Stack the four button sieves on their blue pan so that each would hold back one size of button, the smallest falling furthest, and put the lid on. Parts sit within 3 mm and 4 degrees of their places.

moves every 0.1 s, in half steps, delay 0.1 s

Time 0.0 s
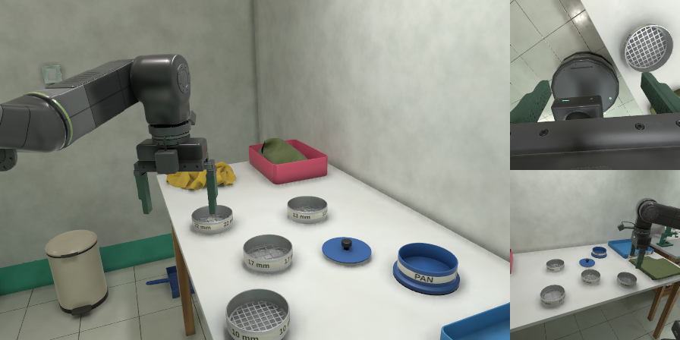C519 R460575404500600500600500490110e423517319

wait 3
Re500492500
Re500484500
R499500497e500480500
Re500480500
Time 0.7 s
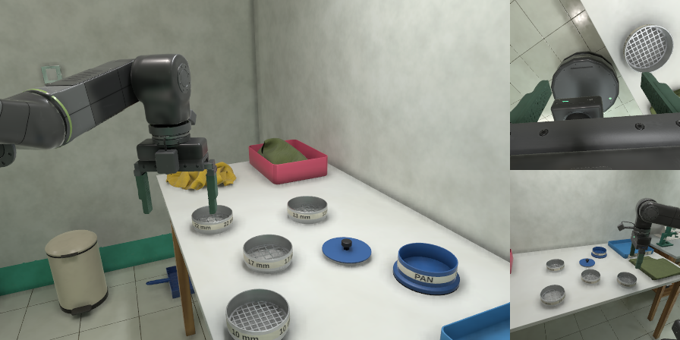C519 R460575403500600500600500490110e423514319

R499500497e500476500
R500500500e499472502
Re501470503
Re501466503
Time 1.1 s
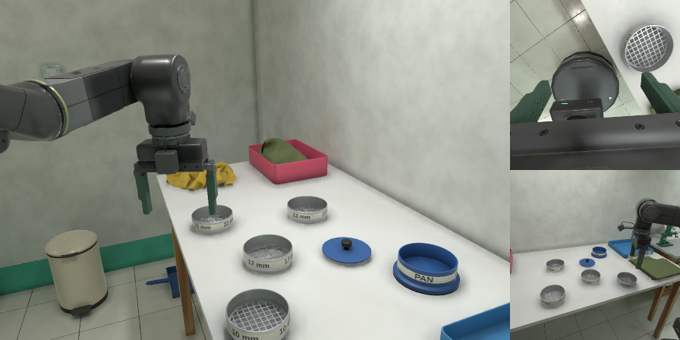C519 R460575404500600500600500490110e423508319

Re501464503
Re501462504
Re500460506
Re502458507
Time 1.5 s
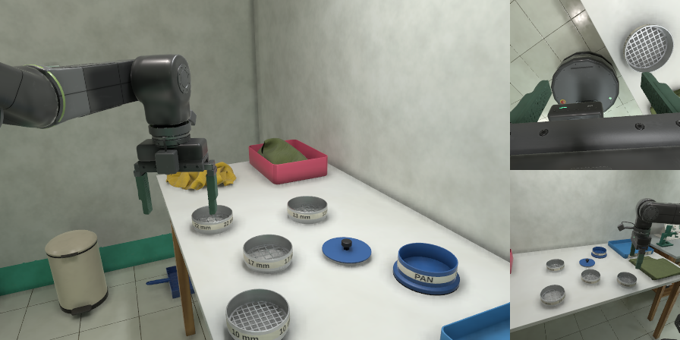C519 R460575404500600500600500490110e423500320

Re501458509
Re501458509
Re503458509
Re503460511
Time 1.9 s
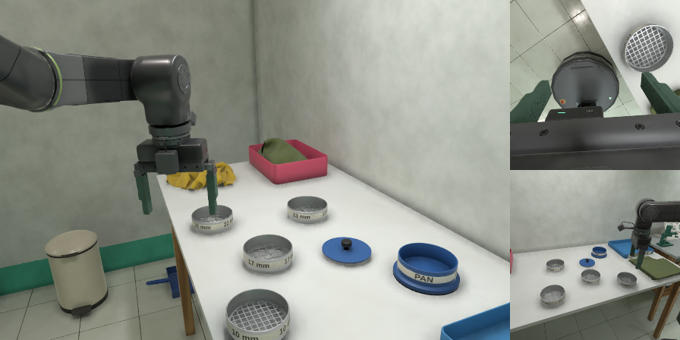C519 R460575404500600500600500490110e424491322

Re503460511
Re503460511
Re504460514
Re503460516
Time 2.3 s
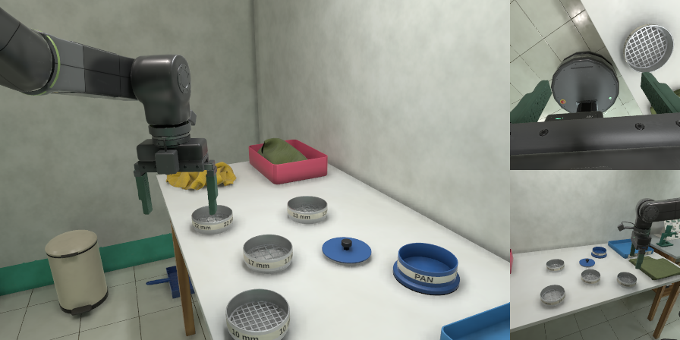C519 R460575404500600500600500490110e424483325

Re503460516
Re503462516
Re503464516
Re503464516
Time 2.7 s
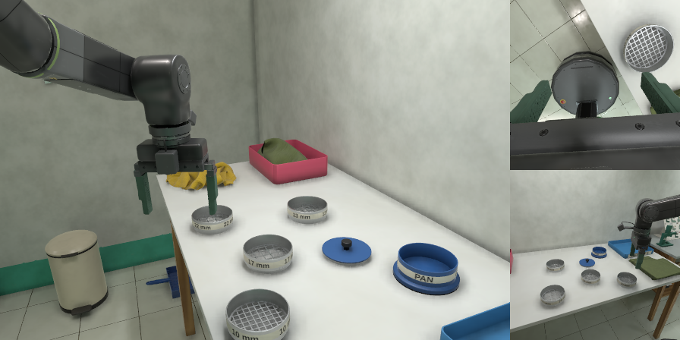C519 R460575404500600500600500490110e425475329

Re505464518
R499498497e503470516
Re502476513
Re503482509
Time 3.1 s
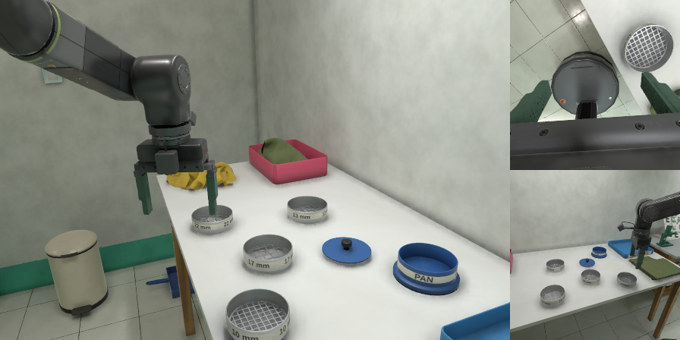C519 R460575404500600500600500490110e426468332

Re501484509
hold
Re501490504
hold
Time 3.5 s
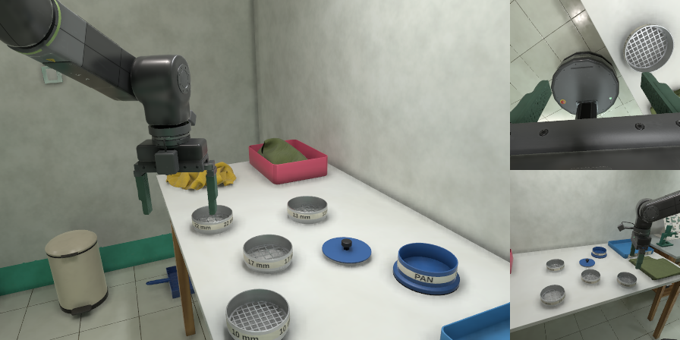C519 R460575404500600500600500490110e426466334

hold
hold
hold
B501501498
B505504491
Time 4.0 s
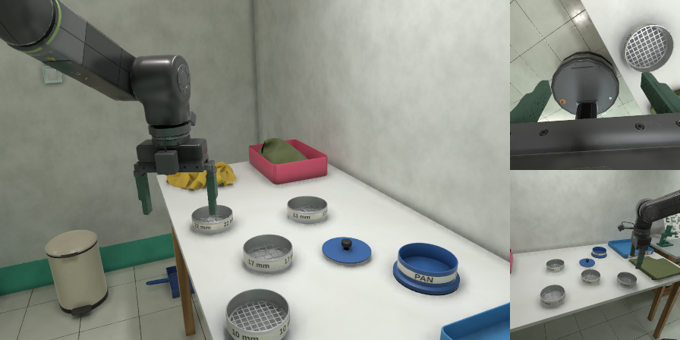C519 R460575404500600500600500490110e426465334

B513511479
R497498501 B522518465
B530524452
B537528441
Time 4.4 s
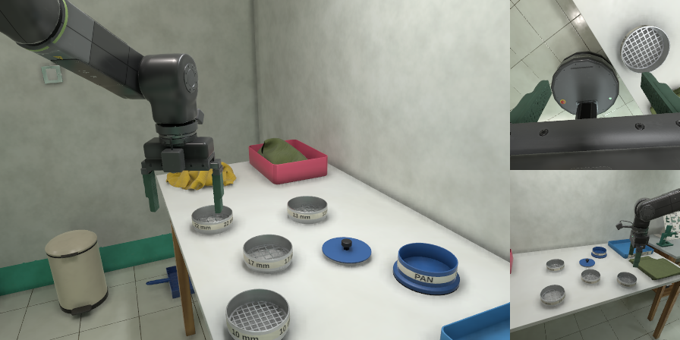C519 R464575407500600500598500483110e425465342

B542531433
B546533428
B548535425
B548535424
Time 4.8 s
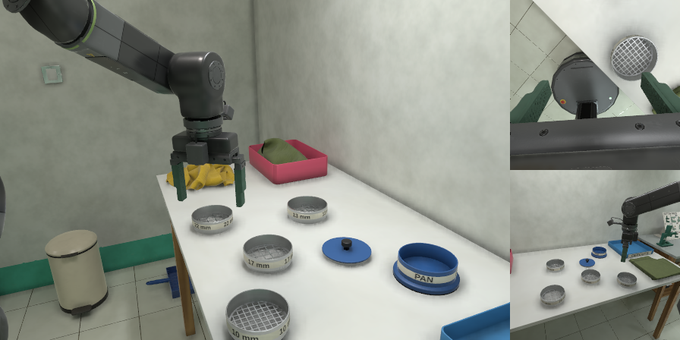C519 R478575416500600500592500461110e425465360

B547534426
B543532431
B538529439
B532524448
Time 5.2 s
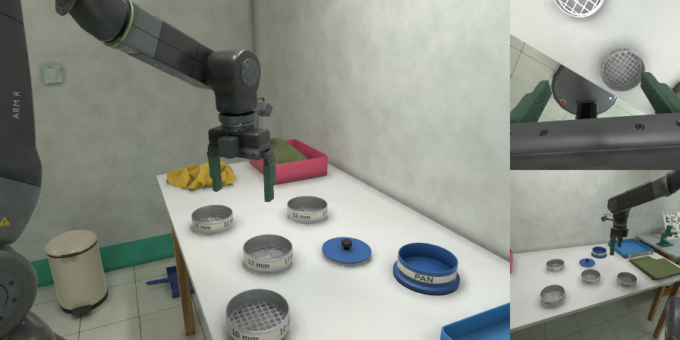C519 R492575422500600500582500443110e429465377

B525519460
B517513473
B508507487
hold
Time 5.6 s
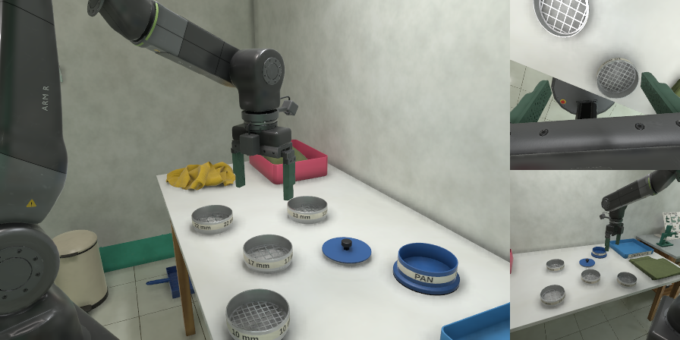C519 R498575423500600500577500436110e432465384

hold
hold
hold
hold
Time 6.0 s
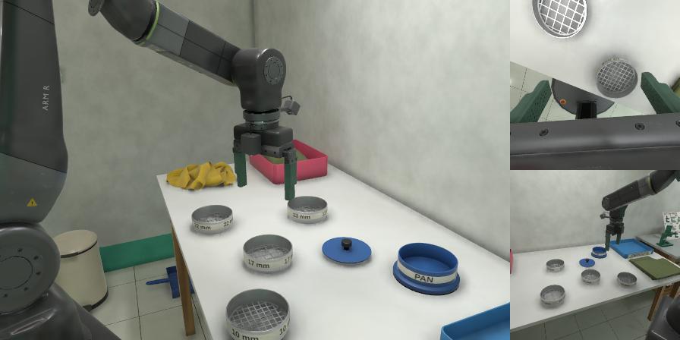C519 R498575423500600500577500436110e432465384

hold
R488514486500496500460
R476532471500494500460
R462550454500488500460
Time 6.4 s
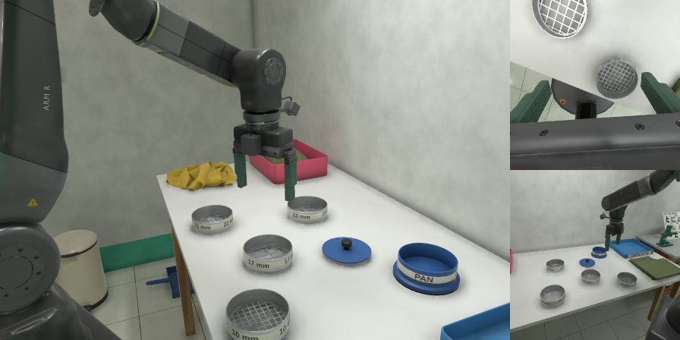C519 R496578420500600500578500437110e431465383

R455560445500484500500
R452566440500480500460
R453568443500478500460
R457572446500478500500
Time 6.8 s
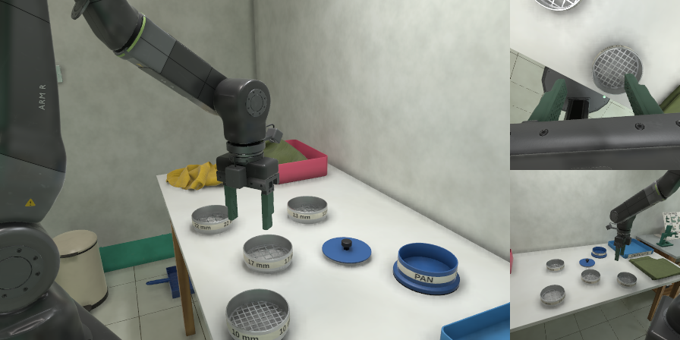C519 R488590410500600500585500447070e431465382

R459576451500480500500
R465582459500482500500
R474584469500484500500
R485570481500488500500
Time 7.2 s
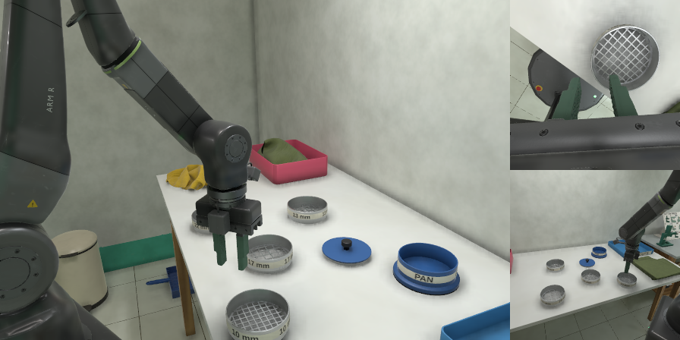C519 R480610399500600500592500461030e440468388

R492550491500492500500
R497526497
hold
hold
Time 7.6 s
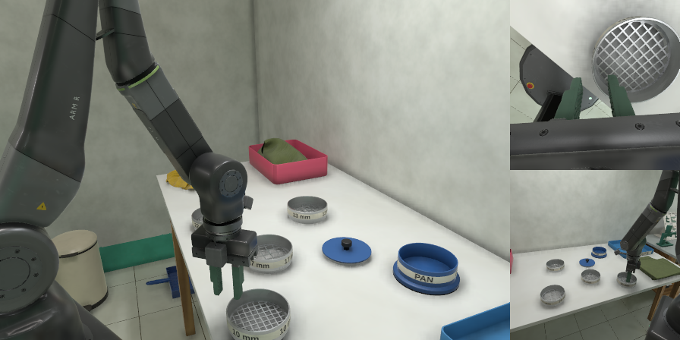C519 R479617398499600500594501465030e446472392

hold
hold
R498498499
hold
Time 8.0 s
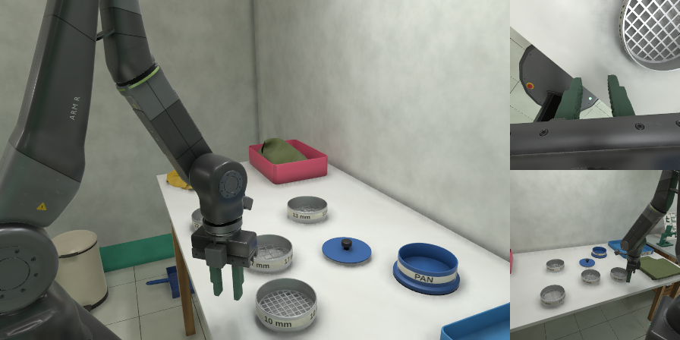C519 R479616398500600500594500465030e445472392

hold
hold
R512482508
R529466522
R554474541
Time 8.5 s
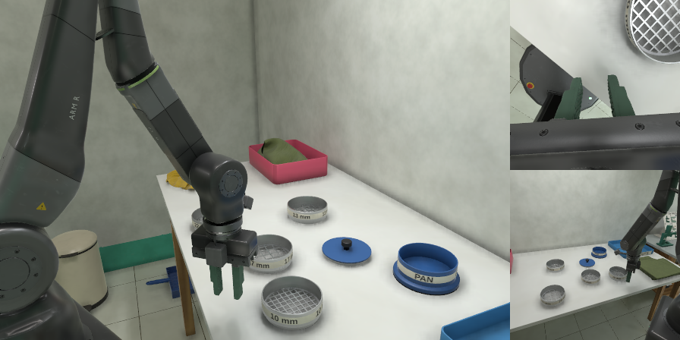C519 R482613400500600500594500465030e444471390

R573492553
R567512547
R543522531
R517518512
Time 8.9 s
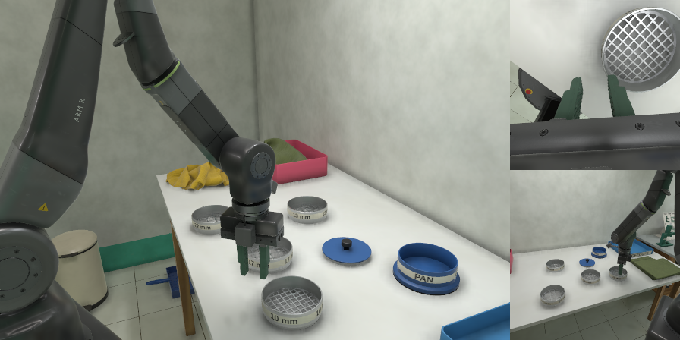C519 R494614409499600500594501465030e451475396

R503506503
R498498499501500498500
R498498499
R498502499
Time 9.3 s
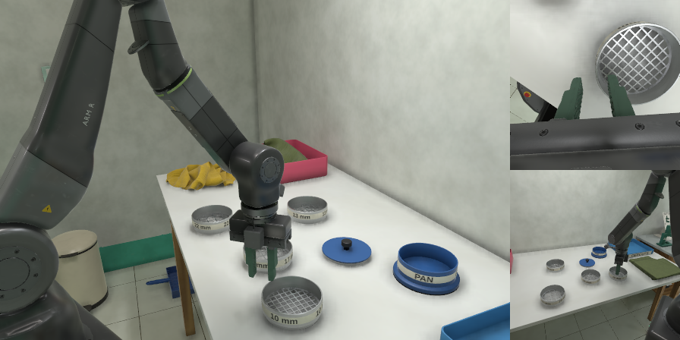C519 R495615410500600500594500465030e452476396

R498524499
R498548499
R498554499
R498546499
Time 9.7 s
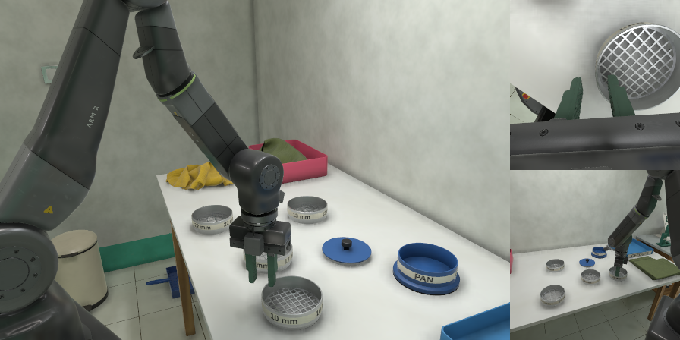C519 R495623410500600500594500465030e457481401

R499526497
hold
hold
R498498499500500500470
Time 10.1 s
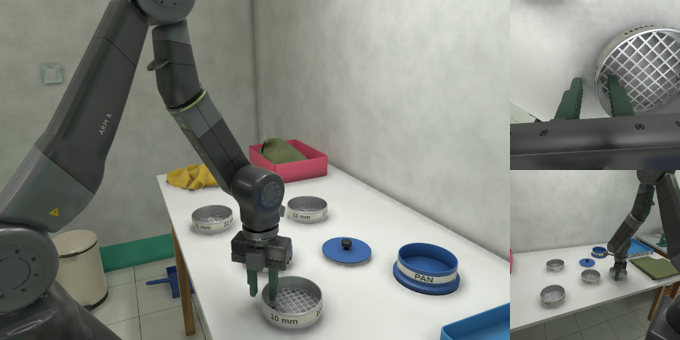C519 R495627410500600500594500465030e459483403

hold
hold
R498498499
hold
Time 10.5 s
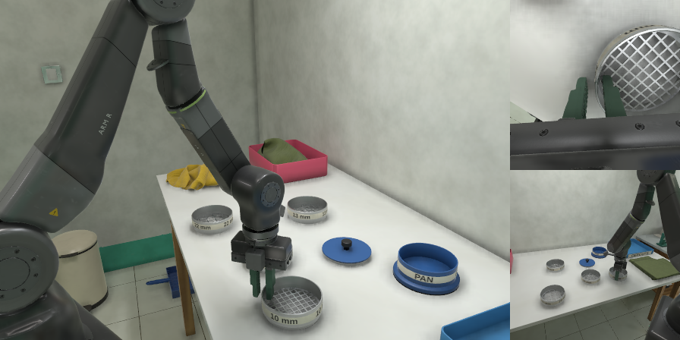C519 R495627410500600500594500465003e459483403

hold
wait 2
R500470500
R504440501
R522416505
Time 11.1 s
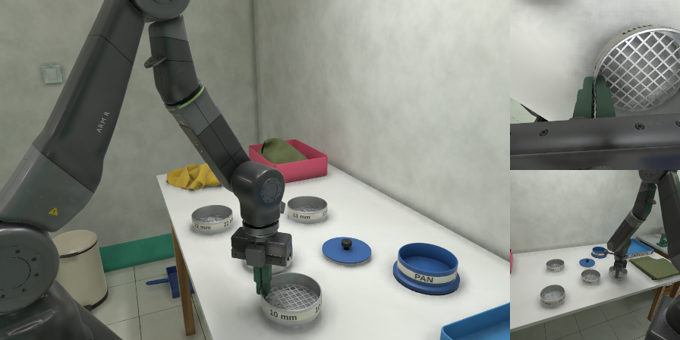C519 R496619410499600500594501465003e456479399

R544410512
R571422521
R588442527
R600460530
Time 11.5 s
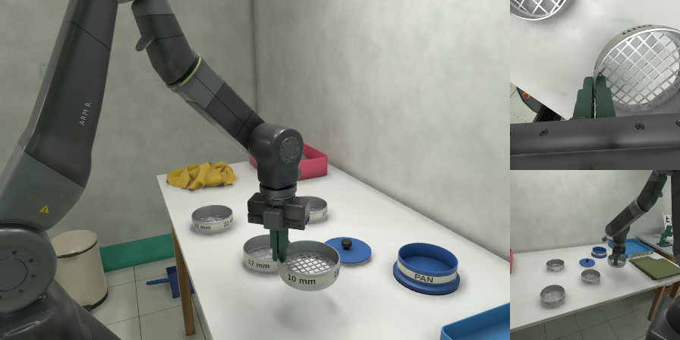C519 R512604415499600500594501465002e453476394

R603470532
R605480532
R605484532
R607488533
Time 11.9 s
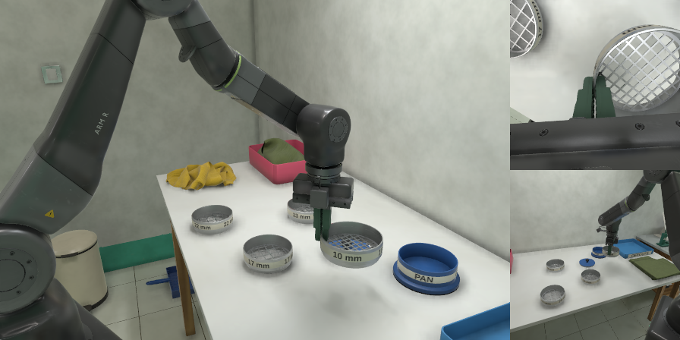C519 R532600421499600500594501465002e464484398

R607490533
R607494533
R605500532
R605508532
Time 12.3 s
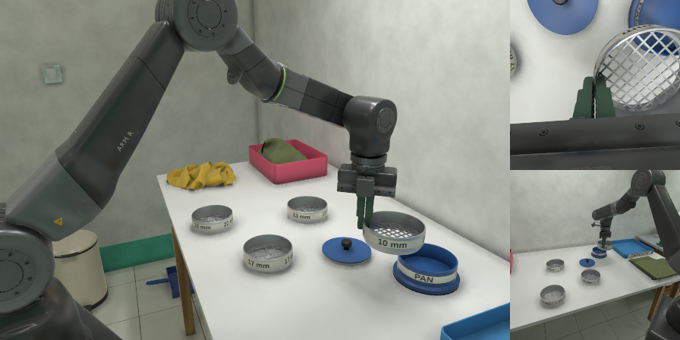C519 R558600429499600500594501465002e478498402

R598518530
R570530523
R540534513
R515520505
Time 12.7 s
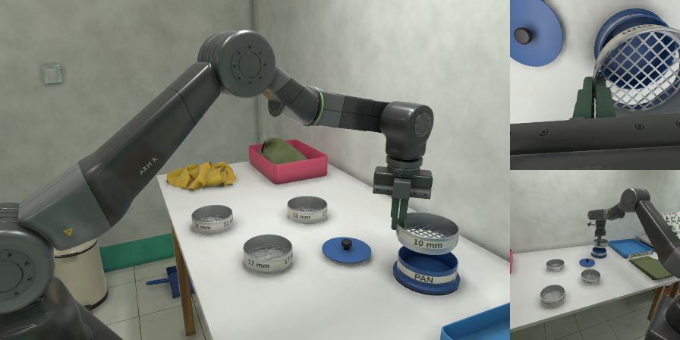C519 R571606433499600500594501465002e489514407

R504504501
hold
hold
hold
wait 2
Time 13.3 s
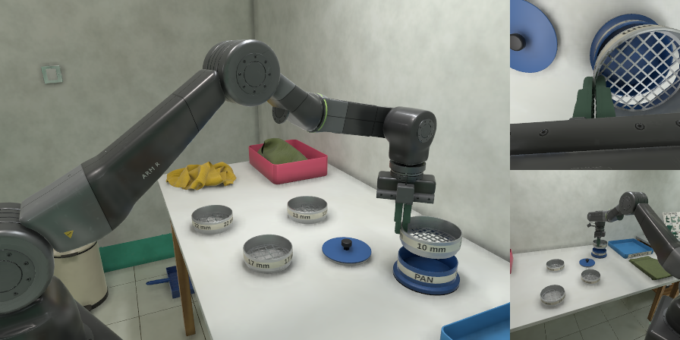C519 R572607434499600500594501465002e490515407

R496496501
hold
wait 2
R498514499
R498532499
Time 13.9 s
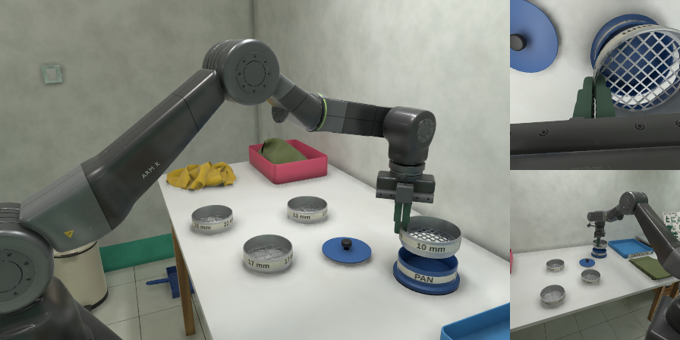C519 R572608434499600500594501465002e490515407

R498538499
R498530499
R498522499
R498518499
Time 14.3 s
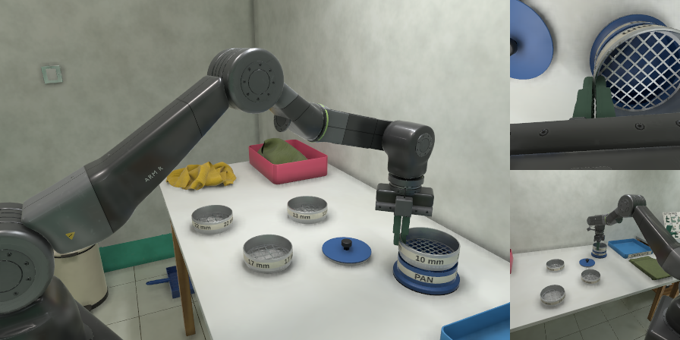C519 R572616434499600500594501465002e491518408

R498510499
R498502499
hold
hold
R496498499500500500528
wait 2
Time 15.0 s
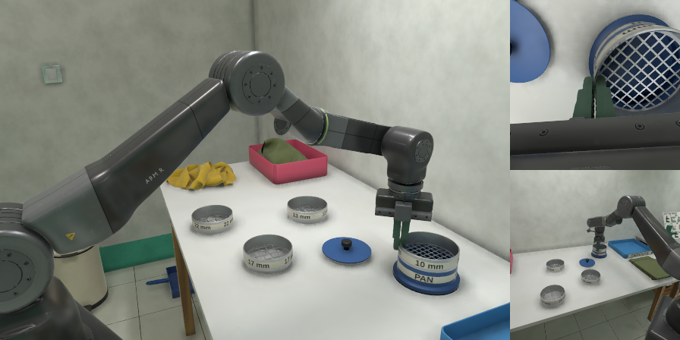C519 R572617434500600500594500465003e492519408

hold
hold
hold
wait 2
R497470503
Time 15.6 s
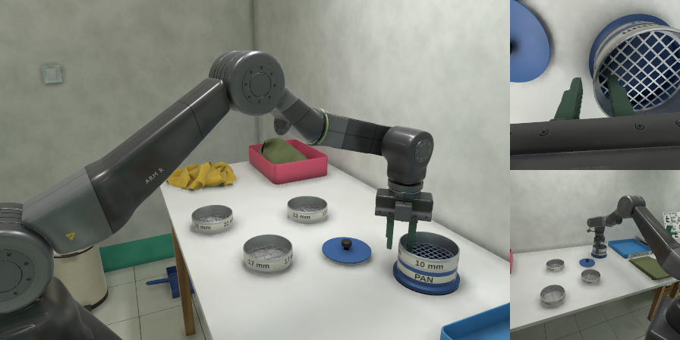C519 R572617433500600500594500465031e492519408

R491442510
R470434534500492500500
R450450562500484500500
R435476582500478500500
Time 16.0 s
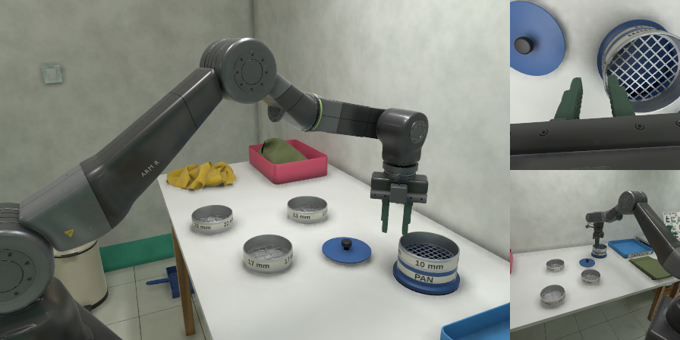C519 R567606441500600500595500470031e486512410

R429496588500476500500
R427508590500474500500
R427510590500472500500
R429512590500470500500
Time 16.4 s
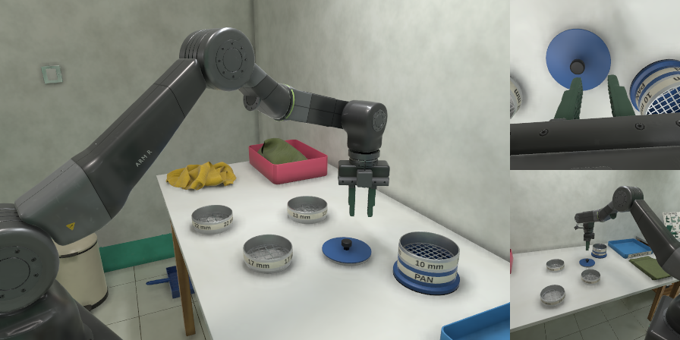C519 R550607462500600499600500492031e477510419

R429512590500470500500
R429514590502470501500
R429514590502472501500
R429512588500472500500
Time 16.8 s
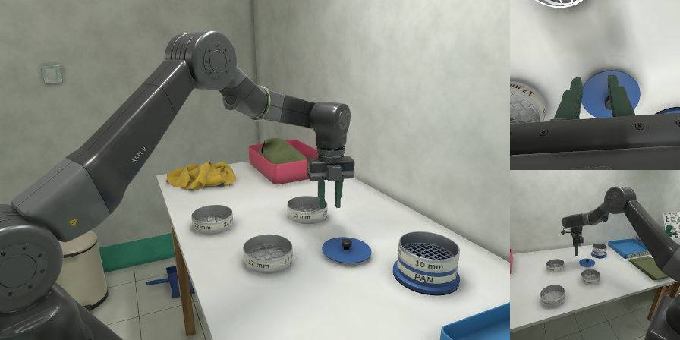C519 R535610482500600500599500513031e469511429

R429512588500472500500
R429516588502476501500
R430518585502480501500
R444514570500484500500
